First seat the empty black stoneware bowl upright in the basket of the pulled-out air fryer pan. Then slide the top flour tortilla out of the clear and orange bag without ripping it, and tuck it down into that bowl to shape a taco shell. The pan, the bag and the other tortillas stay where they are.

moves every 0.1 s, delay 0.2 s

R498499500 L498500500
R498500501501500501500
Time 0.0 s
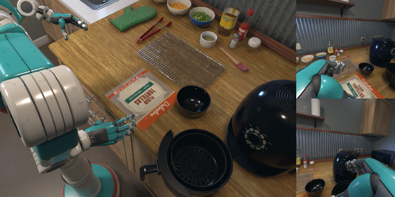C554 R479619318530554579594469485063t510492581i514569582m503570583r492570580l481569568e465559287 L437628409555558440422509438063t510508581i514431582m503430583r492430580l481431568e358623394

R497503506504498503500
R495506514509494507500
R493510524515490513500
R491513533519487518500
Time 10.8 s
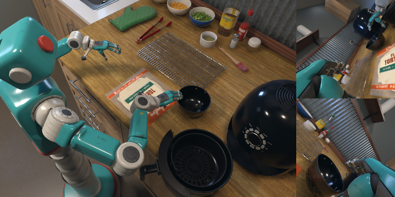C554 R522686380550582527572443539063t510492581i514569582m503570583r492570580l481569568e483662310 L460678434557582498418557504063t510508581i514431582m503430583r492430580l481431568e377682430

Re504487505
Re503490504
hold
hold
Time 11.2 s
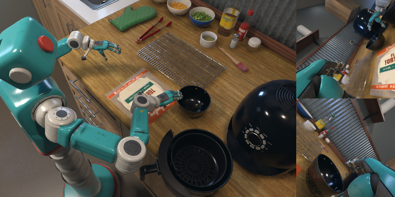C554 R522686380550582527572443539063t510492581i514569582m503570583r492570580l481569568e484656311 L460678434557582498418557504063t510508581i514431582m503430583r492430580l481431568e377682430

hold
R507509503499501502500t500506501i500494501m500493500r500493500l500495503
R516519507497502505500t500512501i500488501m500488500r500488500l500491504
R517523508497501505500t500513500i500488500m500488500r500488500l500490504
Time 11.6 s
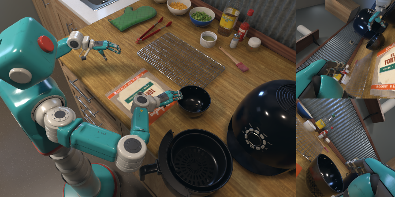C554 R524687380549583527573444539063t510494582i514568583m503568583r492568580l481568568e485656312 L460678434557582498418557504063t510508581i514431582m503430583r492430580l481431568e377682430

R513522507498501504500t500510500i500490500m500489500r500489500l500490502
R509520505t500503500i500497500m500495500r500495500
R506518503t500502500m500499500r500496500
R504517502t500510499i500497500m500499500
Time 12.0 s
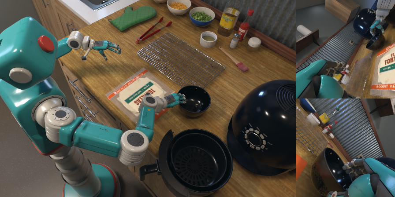C554 R530696383545586523577450540038t510507582i514555583m503555583r492555580l481556572e486660318 L460678434557582498418557504063t510508581i514431582m503430583r492430580l481431568e377682430

R503516502t500503500i500497500m500498500
R502510501t500508499i500495499m500496499
Rt500498500i500499500m500499500
Rt500497500
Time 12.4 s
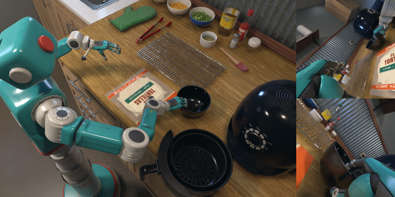C554 R532703384545586523577450540030t510512582i514552583m503553583r492552580l481554572e486663321 L460678434557582498418557504063t510508581i514431582m503430583r492430580l481431568e377682430

Rt500503500i500495500m500496500r500495500l500495500
Rt500504500m500495500
Ri500494500m500495500r500495500l500495500
Rt500504500i500495500m500495500r500495500l500495500
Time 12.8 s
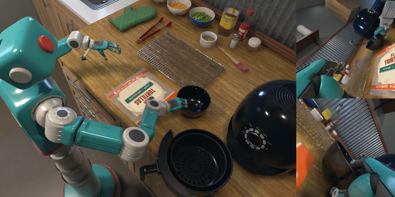C554 R532704384545586523577450540023t510515582i514547583m503549583r492549580l481550572e486663321 L460678434557582498418557504063t510508581i514431582m503430583r492430580l481431568e377682430

Ri500495500m500495500r500495500l501495500
Rt500504500i500494500m500495500r500494500l501495500
Rt500504500i500494500m500495500r500494500l500495500
Rt500504500i500494500m500495500r500494500l500495500
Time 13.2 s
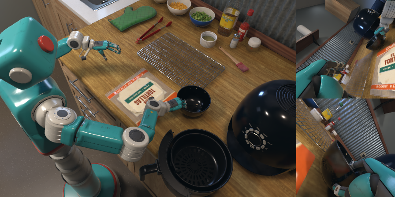C554 R532704384545586523577450540015t510518582i514542583m503543583r492543580l482545572e486663321 L460678434557582498418557504063t510508581i514431582m503430583r492430580l481431568e377682430

Rt500504500i500494500m500495500r500494500l500500499
Rt500504500i500495499m500495500r500494500l500501500
Rt500504500i500498499m500495500
Rt500505499i500496499m500499500r500494499
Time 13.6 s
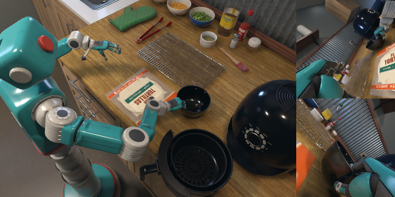C554 R532704384545586523577450540004t510522582i514535583m503536583r492535581l482542572e486663321 L460678434557582498418557504063t510508581i514431582m503430583r492430580l481431568e377682430

Rt501514494i499491496m500498498r501496498l500499500
Rt503523488i498485493m500496496r501494497l500498500
Rt503526486i498485493m500495497r501494497
R498499499500500500500i498485493r501494497l501498500
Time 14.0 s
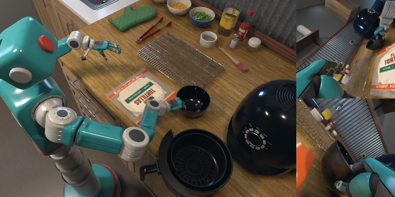C554 R532704384545586523577450540000t510524582i514533583m503534582r491534581l481542572e486663321 L460678434557582498418557504063t510508581i514431582m503430583r492430580l481431568e377682430

Rl501498499
R499499500
Rt503525486
hold
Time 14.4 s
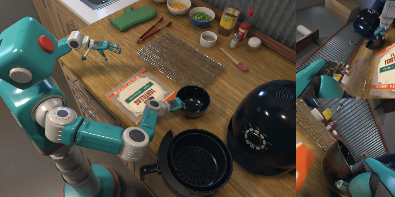C554 R532704384544587523577450540000t510524582i514533583m502533581r491533581l482539572e486663321 L460678434557582498418557504063t510508581i514431582m503430583r492430580l481431568e377682430

hold
hold
R499498499
R499497499
hold
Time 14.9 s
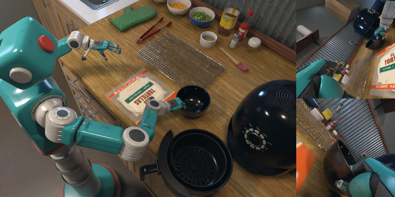C554 R532704385544587523577450540000t510524582i514533583m502533581r491533581l482539571e486663321 L460678434557582498418557504063t510508581i514431582m503430583r492430580l481431568e377682430

hold
R498488499500500499500
R498476499e503487499
R498466500m501498499
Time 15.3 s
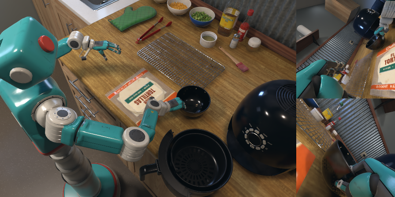C554 R532702384544587523577450540000t510523582i514533583m502532581r491533581l482539571e486662321 L460678434557582498418557504063t510508581i514431582m503430583r492430580l481431568e377682430

R498460500501500498500
R498454499
R498453498501500497500
R498456496
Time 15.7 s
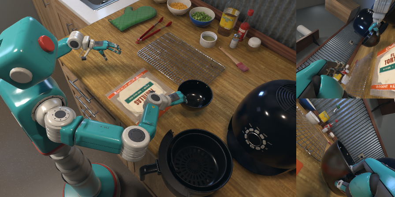C554 R532689384545586523577450540000t510523582i514533583m503533581r491533581l482539571e487655318 L460678434557582498418557504063t510508581i514431582m503430583r492430580l481431568e377682429

R497462492501500498500
R497470484501504498500
R497480475500508498500
R496489465500511499500
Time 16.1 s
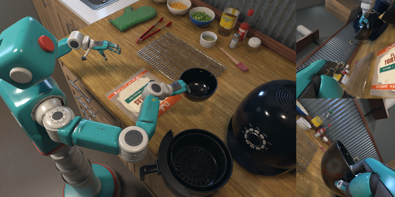C554 R532672382547585524576447539000t510523582i514533583m503533581r491533581l482539571e486650313 L460678434557582498418557504063t510508581i514431582m503430583r492430580l481431568e377682429

R495496458501512499500
R495500454501513499500
R495501454500513499500
R495501454500513498500
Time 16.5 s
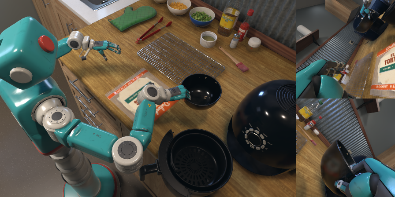C554 R530668363551585515581447523000t510523582i514533583m503533581r491533581l482539571e481649302 L460678434557582498418557504063t510508581i514431582m503430583r492430580l481431568e377682429

R496501454500513498500
R495501454500513499500
R495501455500513499500
R495501455500514499500e479502481 Le503500500
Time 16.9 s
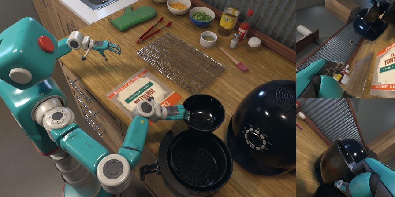C554 R528669343554584505584446507000t510523582i514533583m503533581r491533581l482539571e472648291 L460678434557582498418557504063t510508581i514431582m503430583r492430580l481431568e377682429

R496501457499513499500
R497500473500508499500
hold
Rt502526486m500499500r501495498
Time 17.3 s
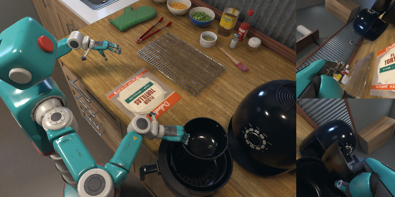C554 R527671327554584496584446494000t510523582i514533583m503533581r491533580l482539571e463649284 L460678434557582498418557504063t510508581i514431582m503430583r492430580l481431568e377682429

R498498501
R498500500
R498511500 L498499499
R499524500499499500500
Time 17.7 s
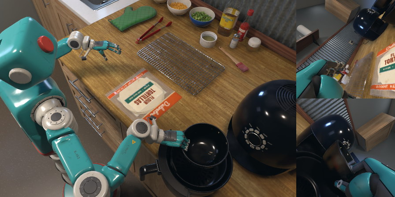C554 R527671326554584496584446493000t511523582i514533583m503533582r491532581l482539571e463649284 L460678434557582498418557504063t510508581i514431582m503430583r492430580l481431568e377682429

R499530500499499501500
R499530501500499502500m500499499r502494497
R499526501500500506500
R499521500500500510500
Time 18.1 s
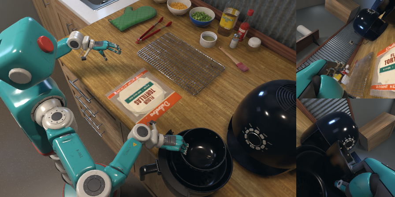C554 R527682326553585496585447494000t511523582i514533583m503533582r491532581l482539571e465649285 L460678434557582498418557504063t510508581i514431582m503430583r492430580l481431568e378682429

R499517500501500512500r500496497
R499514500501500512500
R499511500500500513500
R500510500500500514500
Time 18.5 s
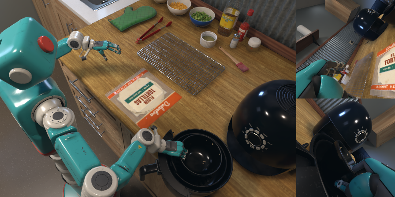C554 R527692327539592497592461493000t511523582i514533583m503533582r492532580l482539571e467649287 L460678434557582498418557504063t510508581i514431582m503430583r492430580l481431568e377682429

R500509500500500514500
R500508500501500514500
R500508499501500513500
R500507500501500511500
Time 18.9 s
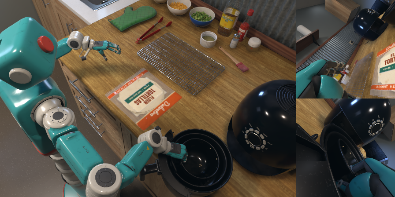C554 R527697327518598498598482493000t510524582i514533583m503533582r491533580l482539571e470650289 L460678434557582498418557504063t510508581i514431582m503430583r492430580l481431568e378682429

R500504500500500507500
hold
hold
hold
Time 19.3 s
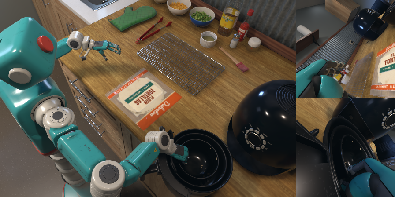C554 R527699327504600499600496493000t510524582i514533583m503533581r492532580l482539571e471650290 L460678434557582498418557504063t510508581i514431582m503430583r492430580l481431568e378682429

R498500500t500514494i499492497m500499500r501498499
Rt500499500i500499500m500499500r500499500
Rt500498500i500502500m500502500r500502500l500502500
Rt500497500i500506501m500505500r500504500l500505500
Rt500492500i501513500m500511501r499513501l500509501
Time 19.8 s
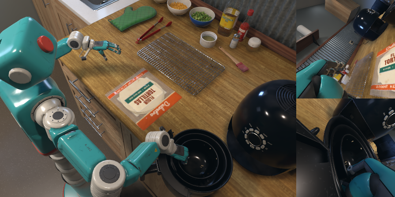C554 R527700327505600499600495493001t511522582i515533583m503533582r492532580l482539571e471650290 L460678434557582498418557504063t510508581i514431582m503430583r492430580l481431568e378682429

Rt499489499i499518499m500512501r500511500l500509501
Rt499488499i499512499m500509501l500505500
R498498500500500500500i499505499m500505500r500506500
Rt500494499i500499500
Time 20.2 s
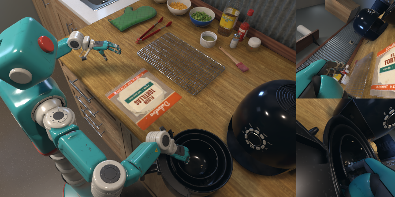C554 R527700327504600499600496493025t510513582i514549583m503546583r492544580l482549572e471650290 L460678434557582498418557504063t510508581i514431582m503430583r492430580l481431568e377682429

R498499500
R497495500t500498500
R496486500t500499501
R496477500500500499500t500500501
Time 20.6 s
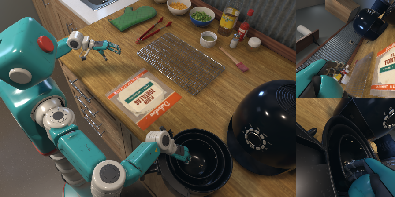C554 R527699327504600499600496493029t510508581i514548583m503548582r491548580l482549572e471650290 L460678434557582498418557504063t510508581i514431582m503430583r492430580l481431568e377682429

R496471499500500498500t500501501
R496467500500500496500t500505500
R497464500500501494500t500506500
R495466502500499493500
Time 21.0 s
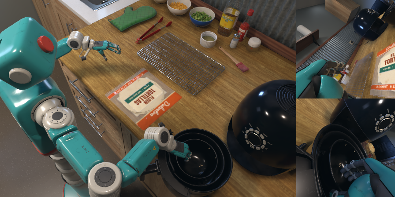C554 R526689327506600499600494493029t510509582i514548583m503548582r491548580l482549572e469649288 L460678434557582498418557504063t510508581i514431582m503430583r492430580l481431568e378682429

R490471505501495492500
R485477509501492491500
R482482511501490490500e493503494
R480485513501488489500e492504494
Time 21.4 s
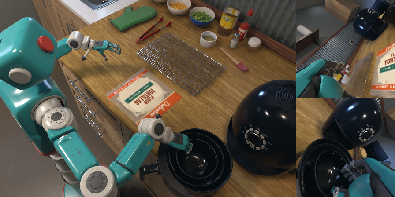C554 R524676328517599500598483497024t510514582i514548583m503548582r491548580l482549572e466648286 L460678434557582498418557504063t510508581i514431582m503430583r492430580l481431568e378682429

R479487514501488489500e492503494
R484490511501490492500
R492495505500495496500
R497498501
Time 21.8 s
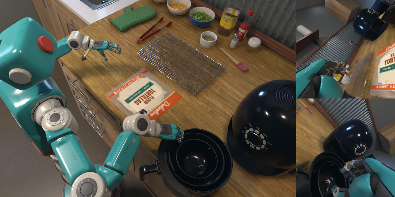C554 R517670334532595505594468513024t510514582i514548583m503548582r491548580l482549572e461649283 L460678434557582498418557504063t510508581i514431582m503430583r492430580l481431568e378682429

hold
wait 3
Rt500498501i500503501m500502501r500499500
Rt500491501i500510501m500507501r501492497l501496500
Rt500484500i501517500m501515501r501481484l503484493
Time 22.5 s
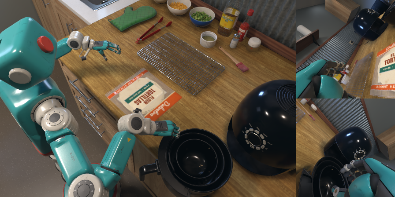C554 R516669335533594506593466516025t510513582i514549583m503548583r491548580l482549572e461649283 L460678434557582498418557504063t510508581i514431582m503430583r492430580l481431568e378682429

Rt500482499i501517499m501518500r502480471l504478482
Rt500487498i501512498m501515499r500489472l503482473
Rr501497481l501493477
Rl500499488
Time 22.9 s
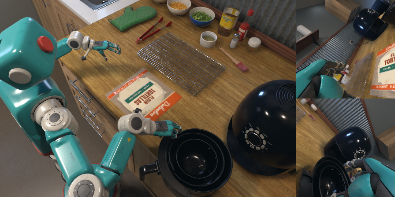C554 R516669335533594506593466516063t510494582i515569582m504568583r493526549l486525549e461649283 L460678434557582498418557504063t510508581i514431582m503430583r492430580l481431568e378682429

Rr500500497
Rr500500498l500500497
Lt511494501i500495498m500498500
Lt531475498i502487493m500489498r500495498l499499499
Lt539455486i503481488m500480494r498487494l497496497
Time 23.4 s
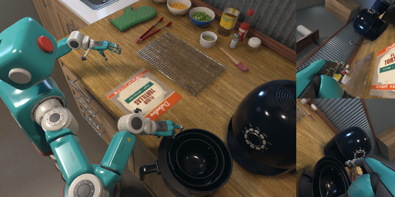C554 R516669335533594506593466516063t510493581i515570582m504570583r493526544l486525540e461649283 L460678434557582498418557504063t510507581i514430582m503430583r492430580l481431568e378682429

Lt524443473i503479483m500475487r498483491l495492493
Lt499448471i502486488m500483490r497484489l493488489
Lt488467480m500491493r498488491l495491492
Lm500495495r499493494
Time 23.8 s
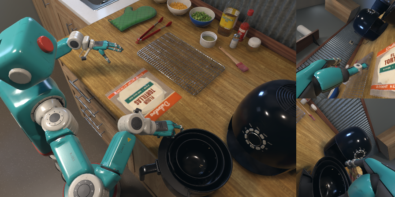C554 R516669335533594506593466516063t510493581i515570582m504570583r493526543l486525539e461649283 L460678434557582498418557504039t552456564i517409569m502406574r490415573l478427565e378682429

Lt492495498i500499499r500496496
R498500502500499500500t500507501i500495501m500494500 L498501500500501501500t495497500i500499499
R497502516501492500500t500515501i500488501m500488500 L493510501501504506500r500499499
R495505530501485499500t500514501i500487500m500488500 L489520503503508511500
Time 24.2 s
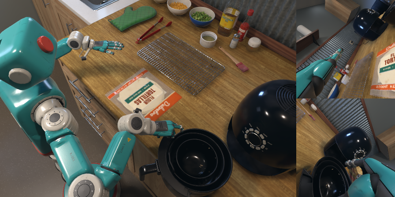C554 R516669335533594506593466516063t510493581i515570582m504570583r493526543l486525539e461649283 L460678434557582497418557504021t539433550i517405564m502399568r489405565l474420558e378682430

R494507537500482499500t500512500i500490500m500488500 L487525504504510513500t499499499
R494507538500481499500t500512500i500490500m500488500 L486525504504510514500
R494507538501481499500t500508500i500489500m500489500 L486525504504510514500
R494507538501481499500t500505500i500495500m500495500 L487525503505510514500
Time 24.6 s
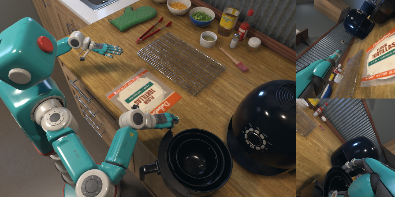C554 R515672348532594513587465535035t510509582i515555583m504554583r493526543l486525539e468649288 L455687436543590496411543516020t536431549i517405564m502399567r489404564l474420558e376680431

R495507537501481499500i500498500 L487525503505509514500
R495508536501481499500t501509498i500496499m500496499 L488525503504509514500
R495511533501481499500t500501500i500498500m500499500 L492524501503507511500
R496515530501483499500t501507498i500495499m500496499 L495524499502505508500
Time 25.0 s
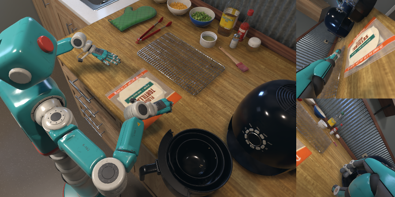C554 R513676367527593524571464560019t510518582i515546583m504546583r493526543l486525539e476649295 L449700438520598498408520534019t536431549i517405564m502399567r489404564l474420558e376679432

R497519526501489499500t500497500i501500500m500500501 L498525497
R498524522i500501500 L501524495
R499529517500499500500t500496501m500501500 L502524494
R500533514 L503522495
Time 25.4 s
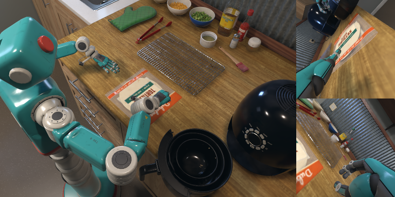C554 R513684379524593529559462571015t510519581i516544583m504545583r493526543l486525539e481651303 L449711437513599499408512538019t536431549i517405564m502399567r489404564l474420558e378681430

R501535513e507513520 L502514497
R501535512e506513521
R501535511
R500533511 L498499499
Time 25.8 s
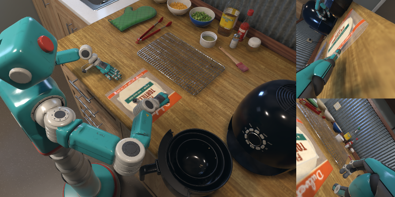C554 R514697384524593529559463571018t510517582i515545583m504545582r493526543l486525539e484657311 L450717436513599499408512538019t536431549i517405564m502399567r489404564l474420558e379684428

R500521506
hold
hold
hold
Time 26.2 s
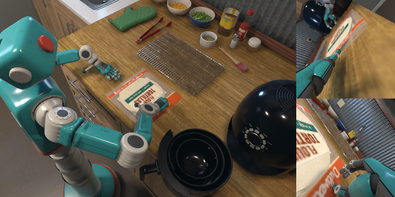C554 R514709388524593529559463571018t510517582i515545583m504545582r493526543l486525539e485662316 L450717436513599499408512538019t536431549i517405564m502399567r489404564l474420558e379684428

R499499500
hold
hold
L498498499
R498499499
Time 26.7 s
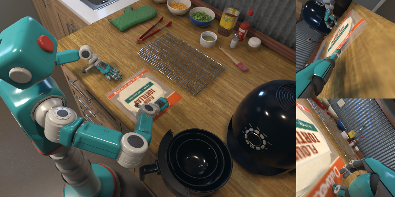C554 R514709388524593529559463571018t510517582i515545583m504545582r493526543l486525539e485662316 L450717436513599499408512538019t536431549i517405564m502399567r489404564l474420558e379684428

hold
hold
L499500500
L499502499
L500504498
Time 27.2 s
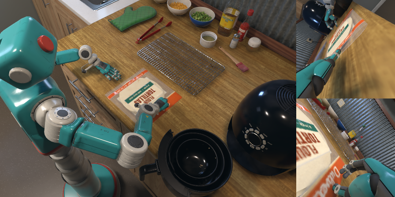C554 R514709388524593529559463571018t510517582i515545583m504545582r493526543l486525539e485662316 L449717436513599499408512538019t536431549i517405564m502399567r489404564l474420558e379684428

L500505498
L500504499501501500500
L500504499
L500504498
